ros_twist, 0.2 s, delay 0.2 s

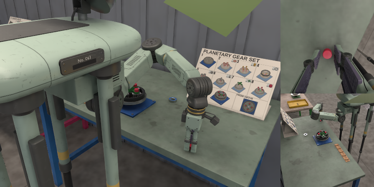R 390 -294 20, 0 0 -100, -97 -25 0, 33. Base. Camera -328 -575 600, 72 54 -44, 60 -80 1

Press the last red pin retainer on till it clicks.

twist: {linear: {x: -0.001, y: -0.001, z: 0.004}, angular: {x: 0.00, y: 0.00, z: 0.00}}
gripper: {position: 0.009}
cmd_vel: {linear: {x: 0.000, y: 0.000}, angular: {z: 0.00}}
